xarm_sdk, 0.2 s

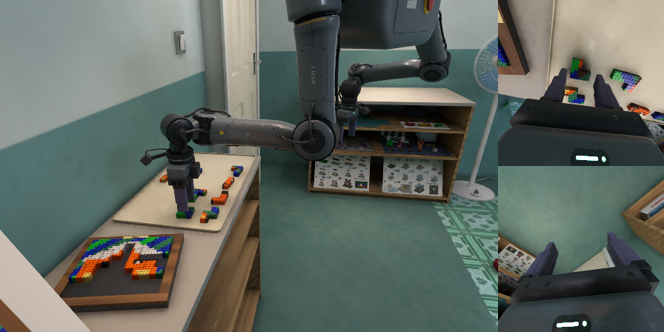R 267 -379 29, 0 0 -100, 0 100 0, 94. L 265 457 47, 0 0 -100, 65 -76 0, 51. Base. Camera -403 839 481, 67 -62 -40, -69 -72 -2
right.set_servo_cartesian([266.5, -379.2, 29.3, -180.0, 0.0, 180.0])
right.set_gripper_position(850)
left.set_servo_cartesian([264.5, 457.1, 47.1, 179.8, 0.0, 40.5])
left.set_gripper_position(466)
base.move(0.0, 0.0, 0.0)

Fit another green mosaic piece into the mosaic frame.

right.set_servo_cartesian([266.3, -379.0, 29.2, -180.0, 0.0, 180.0])
left.set_servo_cartesian([263.5, 457.3, 40.0, 179.9, -0.2, 39.8])
